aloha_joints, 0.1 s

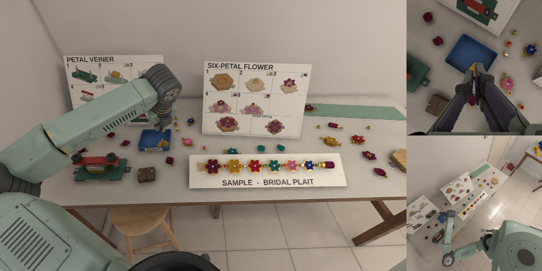R joints -46 94 77 118 108 96 -81, 744 -76 133, 45 9 -89, 19 -98 -1, 3. Torso joints 617. Base. Camera 231 -32 569, 66 -28 -70, -39 -92 0
[-0.797, 1.641, 1.351, 2.065, 1.882, 1.672, -1.411, 0.02, 0.617, 0.000, 0.000, 0.000]

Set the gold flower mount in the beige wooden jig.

[-0.821, 1.614, 1.353, 2.035, 1.877, 1.593, -1.224, 0.30, 0.617, 0.000, 0.000, 0.000]
